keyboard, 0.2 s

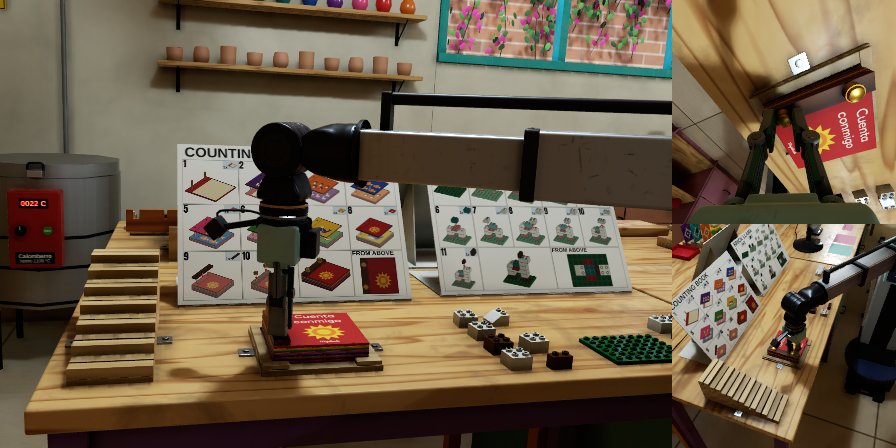R -61 281 829, 0 100 0, 15 0 99, 19. Camera 1202, 1 17 98, 100 -5 0

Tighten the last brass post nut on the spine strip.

> z15
